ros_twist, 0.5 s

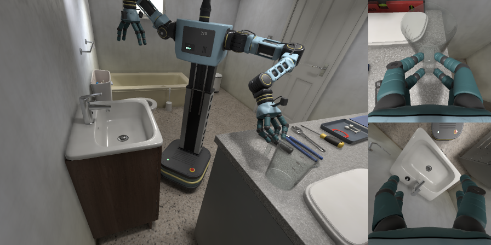R 407 -245 548, 0 0 -100, 0 100 0, 112, tips 19 -66 131, 19 66 131, -19 66 131, -19 -66 131. L 556 512 341, 56 50 -66, 67 -74 0, 16, tips 19 15 131, 19 -17 131, -19 -17 131, -19 16 131. Camera 1171 380 695, -79 -30 -54, -41 90 11

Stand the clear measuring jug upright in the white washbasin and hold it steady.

right_twist: {linear: {x: 0.000, y: 0.000, z: 0.000}, angular: {x: 0.00, y: 0.00, z: 0.00}}
right_gripper: {position: 0.112}
right_thumb: {thumb_x: 0.000, thumb_y: 0.000, thumb_z: 0.000}
right_index: {index_x: 0.000, index_y: 0.000, index_z: 0.000}
right_middle: {middle_x: 0.000, middle_y: 0.000, middle_z: 0.000}
right_ring: {ring_x: 0.000, ring_y: 0.000, ring_z: 0.000}
left_twist: {linear: {x: 0.001, y: -0.001, z: 0.052}, angular: {x: 0.00, y: 0.00, z: 0.00}}
left_gripper: {position: 0.001}
left_thumb: {thumb_x: 0.000, thumb_y: 0.000, thumb_z: 0.000}
left_index: {index_x: 0.000, index_y: 0.000, index_z: 0.000}
left_middle: {middle_x: 0.000, middle_y: 0.000, middle_z: 0.000}
left_ring: {ring_x: 0.000, ring_y: 0.000, ring_z: 0.000}
